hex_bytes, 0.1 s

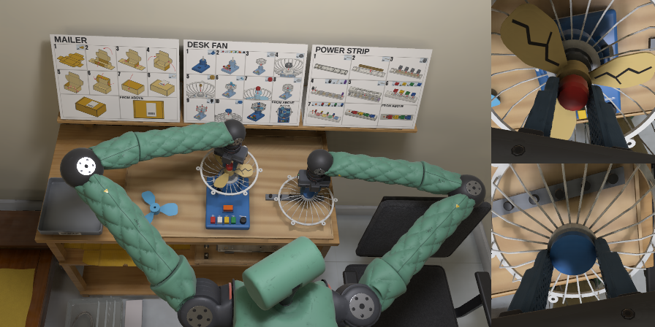R 354 1615 898, 0 100 0, 100 0 0, 43. L 53 1553 962, 0 100 0, 93 0 -37, 29. Camera 1762, 6 85 53, 100 -7 0

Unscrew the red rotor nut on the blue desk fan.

8007FF800800800800B2F8007FF8008007FE562FF8
